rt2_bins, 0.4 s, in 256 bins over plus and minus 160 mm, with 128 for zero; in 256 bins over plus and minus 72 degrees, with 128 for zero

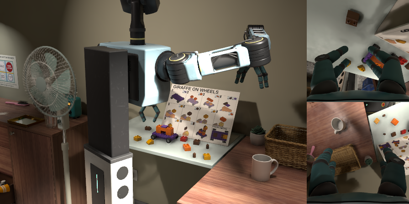R 491 -256 388, 0 0 -100, 0 100 0, 112, tips 19 -66 131, 19 66 131, -19 66 131, -19 -66 131. L 390 344 88, -10 -10 -99, 70 -71 0, 44, tips 19 30 131, 19 -30 131, -19 -29 130, -19 29 130. Base. Camera -842 -1188 721, 61 75 -26, 77 -64 0

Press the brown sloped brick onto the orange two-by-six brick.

0 128 128 128 128 128 128 0 128 128 128 128 128 128 128 128 128 128 128 128 142 156 111 129 127 112 138 128 131 128 128 123 129 128 123 129 128 133 129 128 128 128
